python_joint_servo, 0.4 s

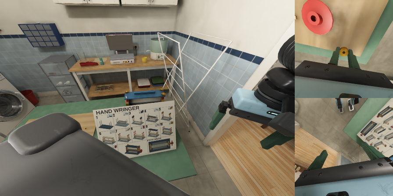R joints 102 29 -62 116 -76 115 -90, 346 -116 1193, 0 0 -100, 0 100 0, 110. L joints 105 132 -122 53 -74 66 -135, -178 799 889, -1 -1 -100, -79 -61 1, 26. Torso joints 504. Base. Head 27 40. Camera 107 39 1439, 68 35 -64, 45 -89 0
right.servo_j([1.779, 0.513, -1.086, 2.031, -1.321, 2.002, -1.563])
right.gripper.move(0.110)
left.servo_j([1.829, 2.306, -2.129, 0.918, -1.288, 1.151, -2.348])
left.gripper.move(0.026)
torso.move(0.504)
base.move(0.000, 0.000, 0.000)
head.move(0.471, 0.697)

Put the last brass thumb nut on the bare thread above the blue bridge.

right.servo_j([1.778, 0.514, -1.085, 2.031, -1.321, 2.001, -1.565])
left.servo_j([1.776, 2.324, -2.107, 1.028, -1.293, 1.128, -2.265])
left.gripper.move(0.016)
